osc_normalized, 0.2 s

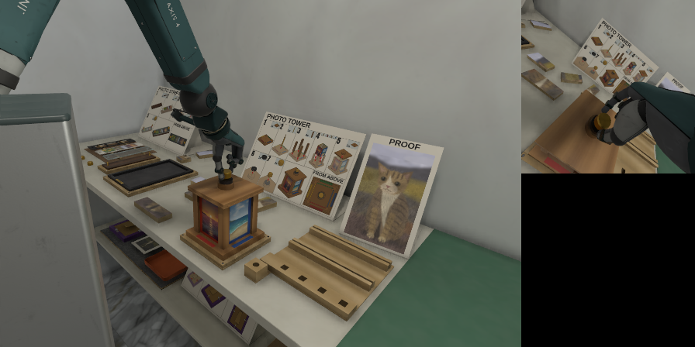R 310 -428 209, 9 4 -99, 34 -94 -1, 17, tips 8 24 124, 23 69 125, 6 43 72. Base. Camera -406 -129 535, 80 -45 -39, -47 -88 5

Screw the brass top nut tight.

[0.000, 0.000, 0.000, 0.000, 0.000, 0.000, 0.89, -0.022, 0.034, 0.001, 0.021, -0.034, -0.002, 0.000, 0.000, 0.000, 0.000, 0.000, 0.000]
